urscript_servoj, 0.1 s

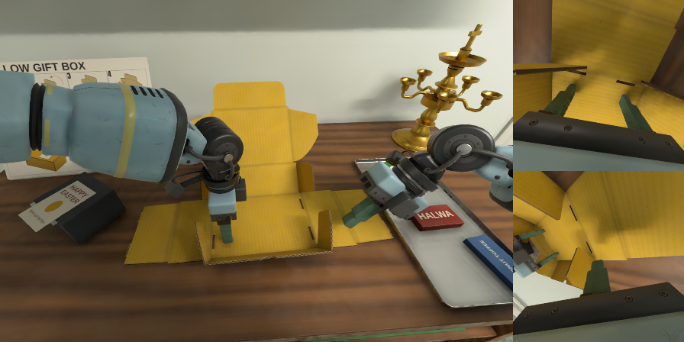R joints 105 70 -75 115 -69 67 -129, 456 -238 62, 2 59 -81, -18 -79 -58, 0. L joints 142 5 -125 84 -63 62 -26, 527 8 15, 0 0 -100, 100 -4 0, 80. Torso joints 341. Base. Head -8 41. Camera 217 -14 430, 74 -11 -66, -14 -99 0
servoj([1.8353, 1.2159, -1.3041, 2.0106, -1.2035, 1.1634, -2.2592]) # right
rq_move(255) # right
servoj([2.4825, 0.0787, -2.1734, 1.4725, -1.0997, 1.0786, -0.4458]) # left
rq_move(69) # left
set_torso([0.341])
set_base([0.000, 0.000, 0.0000])
set_head([-0.1447, 0.7219])

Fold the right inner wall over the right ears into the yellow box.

servoj([1.9902, 1.1766, -1.3669, 1.9710, -1.3608, 1.4243, -2.2370]) # right
rq_move(254) # right
servoj([2.4964, 0.1267, -2.1960, 1.5296, -1.1214, 1.0580, -0.4457]) # left
set_torso([0.337])
set_base([0.000, 0.000, -0.0001])
